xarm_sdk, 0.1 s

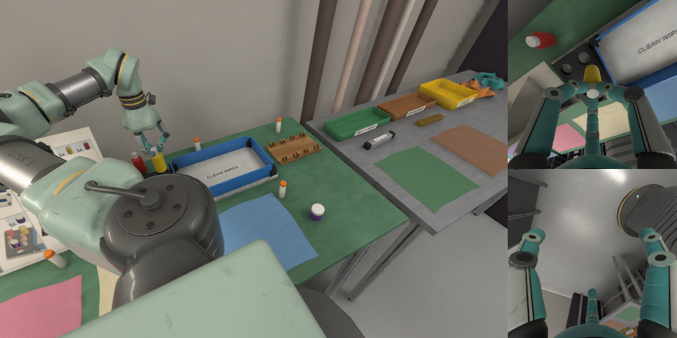R 264 -536 340, 0 0 -100, 0 100 0, 142, tips 0 -82 147, 71 41 147, -71 41 147. L 46 686 166, 1 -1 -100, 100 -2 1, 13, tips 0 15 146, 12 -7 146, -13 -7 147. Base. Head 62 45. Camera 61 73 616, 33 62 -71, 88 -47 0
right.set_servo_cartesian([264.5, -535.6, 339.7, 180.0, -0.1, 180.0])
right.set_gripper_position(850)
right.move_thumb(0.0, -81.8, 146.7)
right.move_index(70.7, 40.8, 146.7)
right.move_middle(-70.7, 40.8, 146.7)
left.set_servo_cartesian([46.1, 685.9, 165.8, 179.7, 0.4, 89.0])
left.set_gripper_position(78)
left.move_thumb(0.0, 15.1, 146.2)
left.move_index(12.4, -7.0, 146.3)
left.move_middle(-12.5, -6.7, 146.6)
base.move(0.0, 0.0, 0.0)
head.move(61.9, 44.9)

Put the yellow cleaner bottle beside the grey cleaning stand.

right.set_servo_cartesian([264.7, -535.6, 340.8, 180.0, -0.2, 180.0])
left.set_servo_cartesian([36.9, 706.6, 145.8, 179.7, 0.1, 89.0])
left.set_gripper_position(0)
left.move_thumb(0.0, 2.9, 140.1)
left.move_index(-3.6, 1.7, 136.4)
left.move_middle(3.3, 2.5, 136.7)
base.move(0.1, 0.0, 0.0)
